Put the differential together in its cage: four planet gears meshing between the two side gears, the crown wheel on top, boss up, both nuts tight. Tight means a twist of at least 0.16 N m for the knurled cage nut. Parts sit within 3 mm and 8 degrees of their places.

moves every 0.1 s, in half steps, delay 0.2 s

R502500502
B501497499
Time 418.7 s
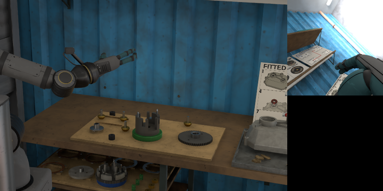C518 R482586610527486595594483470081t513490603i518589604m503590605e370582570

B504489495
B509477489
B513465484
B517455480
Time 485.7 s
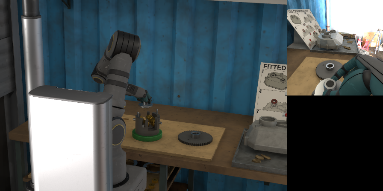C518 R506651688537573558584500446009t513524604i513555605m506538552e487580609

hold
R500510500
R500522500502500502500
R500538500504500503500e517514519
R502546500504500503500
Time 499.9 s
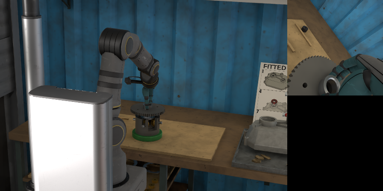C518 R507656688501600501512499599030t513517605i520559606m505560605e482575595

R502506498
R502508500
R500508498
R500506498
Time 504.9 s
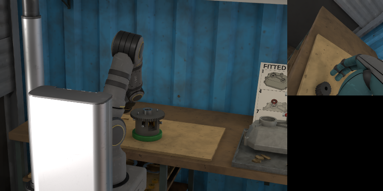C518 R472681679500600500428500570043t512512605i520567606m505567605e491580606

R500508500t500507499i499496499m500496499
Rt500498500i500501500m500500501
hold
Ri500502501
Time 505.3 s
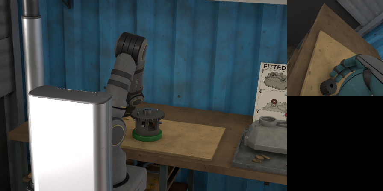C518 R472684679500600500428500570035t513516604i520564605m505564605e492581608

hold
Rt500502500i500498500m500497499
Rt500508501i500492500m500491500
Rt500512501i500487500m500488500
Rt500506500i500493500m500495500
Rt500506499i500496499m500497499
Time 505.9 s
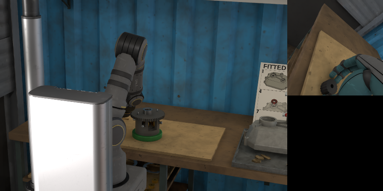C518 R472684679500600500428500570025t513520605i520558606m505557606e492581608

Rt501509497i499496498m500496498
Rt501514496i499494498m500494498
Rt501512496
Rt501512497i499493499m500493498
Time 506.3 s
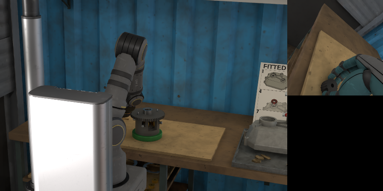C518 R472684679500600500428500570019t513524604i520555605m505555605e492581608

Ri499493498
Rt500511497
hold
hold
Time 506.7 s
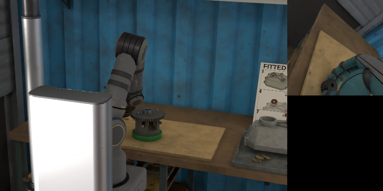C518 R472684679500600500428500570018t513524604i520555605m505554605e492581608

R502488500
R504472501500498502500
R512438504500490502500
R521406507500480500500
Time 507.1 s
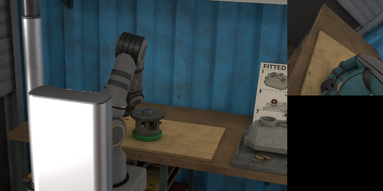C518 R472682679500600500428500569018t513524604i520555605m505554605e491581607

R539382512500468500500
R556376517500458500500
R579386526498452500500
R598404531498448500500
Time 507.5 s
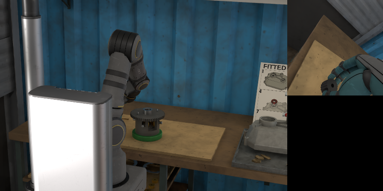C518 R477664681500600501418499557018t513524604i520555605m505554605e487578602

R618430538498444500500
R633456543500440500500
R637486543500438500500
R631508542500440500500
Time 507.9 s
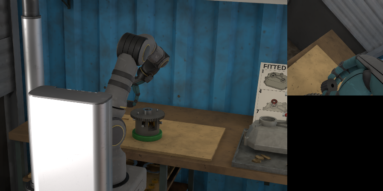C518 R496650687500600500404500527018t513524604i520555605m505554605e498585611

R602520532500452500500
R570520521500468500500
R535514511500482500500
R516506504
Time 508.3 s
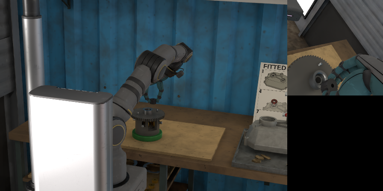C518 R515652692499600500400499497018t513524604i520555605m505554605e509603625

hold
hold
hold
hold
hold
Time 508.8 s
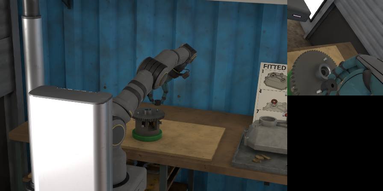C518 R517653693499600500400499494018t513524604i520555605m505554605e509606627

R500500500
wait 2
R500502500
R500506500
R500508500
R500510500502500500500
R500512500
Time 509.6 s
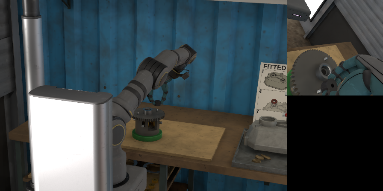C518 R517654693499600500400499494018t513524604i520555605m505554605e509606627

R500512500
R500512500502500500500
R500512500
R500512500
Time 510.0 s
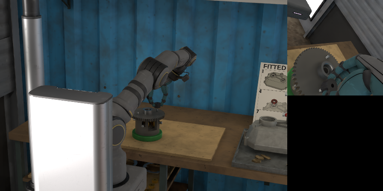C518 R516656693499600501400499494018t513524604i520555605m505554605e510606627

R500512500
R500512500
R500510500
R500508500
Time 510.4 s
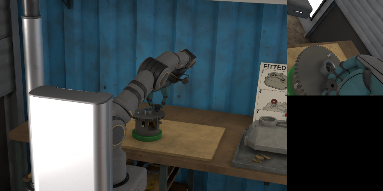C518 R516658693499600502400499494018t513524604i520555605m505554605e510606627

hold
Ri500495499m500494497
R500498500
hold
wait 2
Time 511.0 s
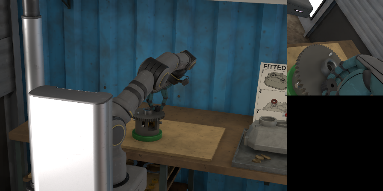C518 R516659693499600502400499494018t513524604i521554605m506554605e510606627

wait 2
R498500500500542502500
R498500500502584502500
R498500498502616500500
R498500498500626500500
R498500500500626500500
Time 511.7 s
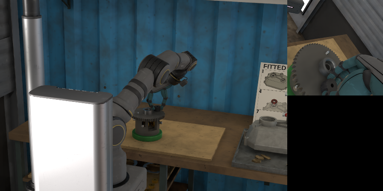C518 R516659693499600502403499523018t513523604i521554605m506553604e509597618

R498500500500628502500
R498500500500626500500t502514496i499497499
R498500500500620500500
R498500500502584500500
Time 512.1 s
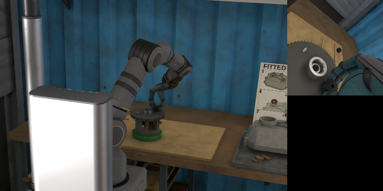C518 R516659693501600502445499583018t511523604i521553605m506554604e498583606

R498498500502544500500t504513497i499496499
hold
hold
R498500502
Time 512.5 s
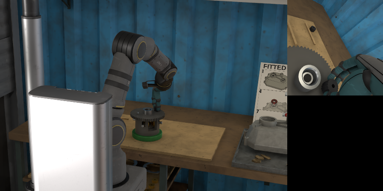C518 R516659693501600502489498599018t511524604i520554605m506555605e490579603

Rt503509498i499496499m499494498
Rt501503499i500499499m500498499
Rt500499500i500501500m500501500
Rt500499500m501502500
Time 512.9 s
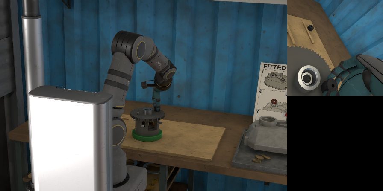C518 R516659693501600502489498599019t512524604i520555605m505555605e490579603

Rt500499500i500502500m500502500
Rt500498500i500503500m500502500
Rt500497500i500504500m500503500
Rt500497500
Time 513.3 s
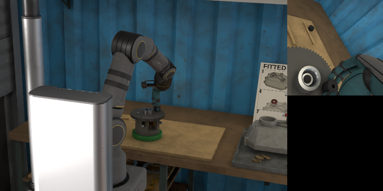C518 R516659693501600502489498599023t511521604i520556605m506557605e490579603

Ri500502500
Rt501499500m500501500
Rm500501500
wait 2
R487502478498500502500
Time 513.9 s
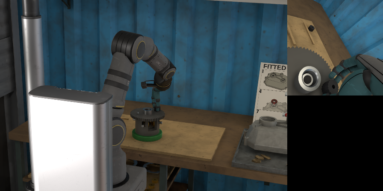C518 R516659693501600502489498599029t512519604i520560605m506560605e490579603

R477502462495500503500
R490502470
R516500490
R542502500m499492499
R554502506m499490499
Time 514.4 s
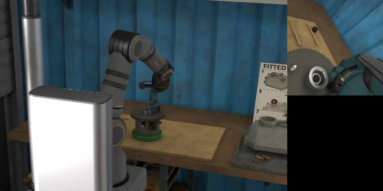C518 R513659689500600500488500599033t512519604i520560605m506568606e489578601

R538502532i499500500m498488498
R514502557m499489498
R486500550i498493499m500498499
R470500522i500498500m500503500
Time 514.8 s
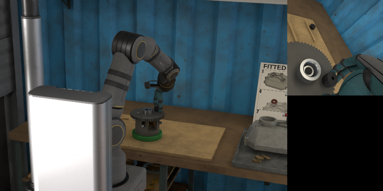C518 R520659692500600500488500599030t512518604i521563605m505558605e493581605

R461498502m500504501
R456498495t504504500
R464500468t508506500
R483500441t509510500
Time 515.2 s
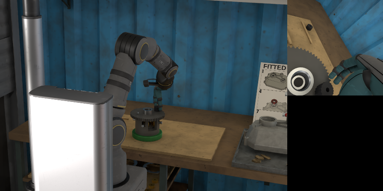C518 R516659696500600500489500599036t506512604i520560605m505560605e491580606

R512500447t504507500
R532500477t501502500
R549502499t499499500m500496499
R556502507t498498500m499492498
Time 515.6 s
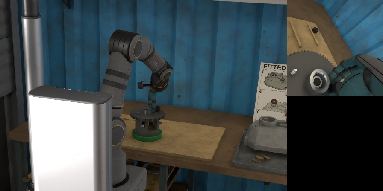C518 R513659689500600500488500599031t515520605i520560605m506566606e488578601

R538500532m499490498
R514500557m499491498
R486500550i498493499m500498500
R470500522i499498500m500501501
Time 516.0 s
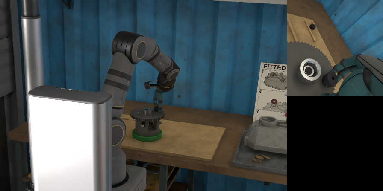C518 R520659692500600500488500599031t513518605i521563606m505560605e493581605

R461500502m500502501
R456500495t504505500i500501500m500502500
R464500468t507506500
R481500440t508510500
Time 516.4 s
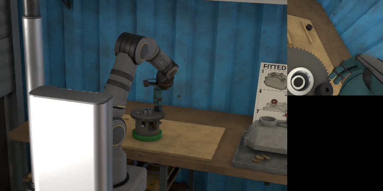C518 R516659696500600500489500599036t507512605i520560605m505560606e491580606

R512500447t504507499
R532500477t501502499
R549502499t499499500
R556502507m499492499
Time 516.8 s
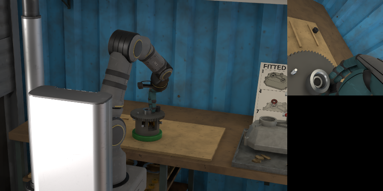C518 R513659689500600500488500599031t514520604i520560605m506566606e488578601

R538500532m499490498
R516500557t499499500m499490498
R486500550i499493499m500497499
R470500522i500498500m500501501
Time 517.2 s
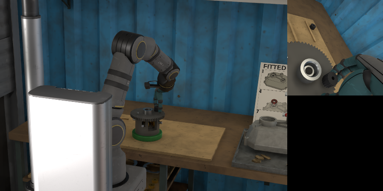C518 R520659692500600500488500599031t513518605i520564605m505560605e493581605

R459498502m500503501
R456500495t504504500
R464500468t507506500
R483500441t508510500
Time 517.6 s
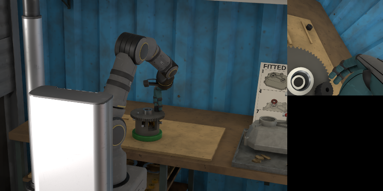C518 R516659696500600500489500599036t507512604i520560605m505560605e491580606

R512500447t503506500
R532500477t501502500
R549502499t499499500m500496499
R556502507m499492498
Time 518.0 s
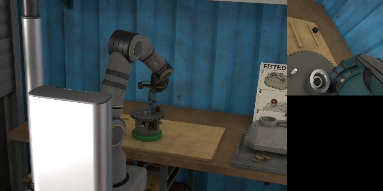C518 R513659689500600500488500599031t514520605i520560605m506566606e488578601

R538502532m499489498
R514502557t499499500m499490498
R486500550i498493499m500498500
R473500520i499498500m500502500
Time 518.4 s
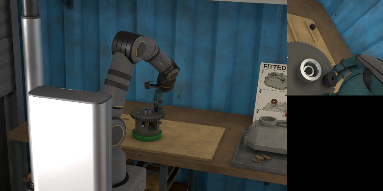C518 R520659692500600500488500599031t513519605i521563606m505560605e493581605

R478498486
R486500474t503505499i500501500
R495500479t505505500
R500500488t504504500
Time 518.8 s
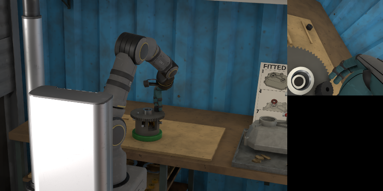C518 R517659695500600500489500599033t509515605i520560605m505560605e492580605

Rt501501500
hold
Rt499499500
R499500496
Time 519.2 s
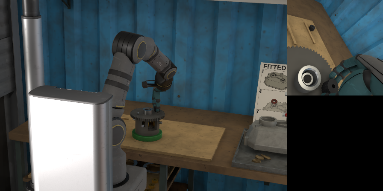C518 R516659693500600500489500599029t513519604i520561605m505560605e491580604

R485500478
R475500462
R490498470
R516500490500500500500
R542500502m500491499
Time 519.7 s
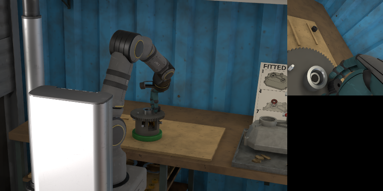C518 R513659689500600500488500599034t513518604i520561605m506568606e488578600

R554500506m499489498
R538500532m498488498
R514502557i499494500m499489498
R486500550i499493499m500498500
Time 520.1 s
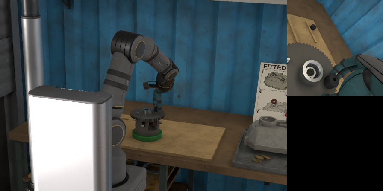C518 R519659691500600500488500599033t513518604i521566606m505560605e492579603

R470500522i500498500m500503501
R461498502
R456500495t504505500i500501500
R464500468t507506500
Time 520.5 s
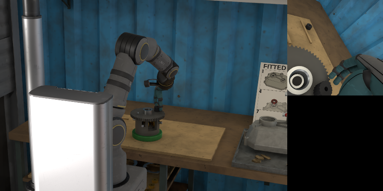C518 R517659696500600500489500599034t507513604i520560605m505559605e492581606

R483500441t508510500
R512500447t504507499
R532500477t501502500
R549502497t499499500
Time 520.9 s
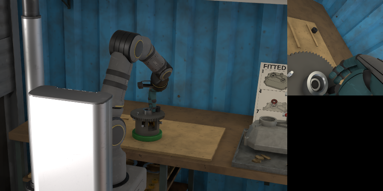C518 R513659689500600501488499599031t514519604i520561605m505565606e488578601

R556502507t498498500m499492498
R538500532m499489498
R513500559i498494500m500491498
R486500550i498493499m500498499
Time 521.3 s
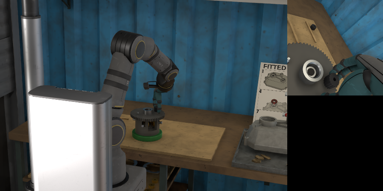C518 R519659691500600500488500599033t513519604i521566606m505561605e492579603

R468500521i500498500m500502500
R460500500
R456500495t504504500m500502501
R464500468t507506500
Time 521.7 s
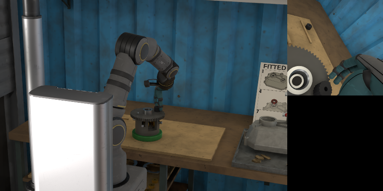C518 R517660696500600500489500599034t507514604i520560605m505560605e492581606

R483500441t508510500
R512500447t504506500
R532500477t501502500
R549502499t499499500
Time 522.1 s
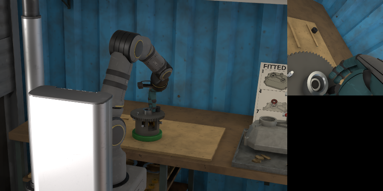C518 R512659689500600501489499599031t514519604i520560605m506565606e488578601

R556502507m499492498
R538500532m499489498
R514500557t499499500m499490498
R486500550i498493499m500497499
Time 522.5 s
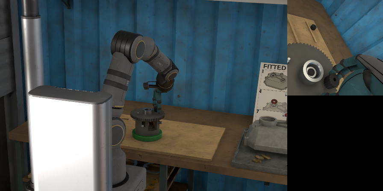C518 R519660691500600500488500599032t514519604i522566606m505561605e492579603

R468500521i499498499m500502500
R461500502
R456500495t504505500i500501500
R464500468t507506500
